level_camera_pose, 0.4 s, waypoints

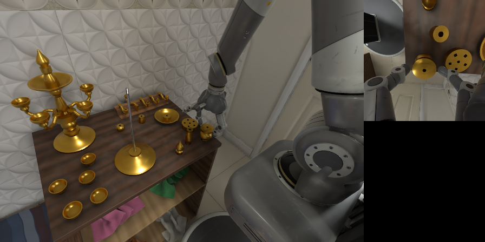R 153 493 577, 1 100 2, -62 0 78, 65, tips 0 -45 176, 30 124 157, 0 43 178, -30 124 157. Base. Camera 571, 5 63 77, 100 -8 0
R538623394501600502438500578065t500500500i500500500m500500500r500500500 B500500500

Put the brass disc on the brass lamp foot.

R537624393535589531437498578066m500501500
